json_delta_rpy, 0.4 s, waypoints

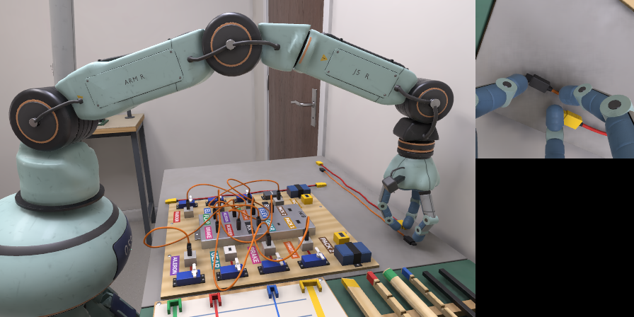R 642 -172 29, 0 0 -100, -1 100 0, 27, tips 0 -38 147, 11 7 146, -12 7 146. Base. Camera 227 -670 367, 15 94 -31, 99 -17 -4

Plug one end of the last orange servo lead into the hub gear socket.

{"arm": {"position": {"x": -0.6, "y": -0.3, "z": -14.4}, "rotation": {"roll": 0.2, "pitch": 0.2, "yaw": 0.3}, "thumb": {"thumb_x": 0.0, "thumb_y": -0.1, "thumb_z": 0.4}, "index": {"index_x": -0.2, "index_y": 0.0, "index_z": 0.0}, "middle": {"middle_x": 0.2, "middle_y": 0.0, "middle_z": 0.0}}, "base": {"forward": -0.1, "left": 0.1, "turn_left": 0.0}}
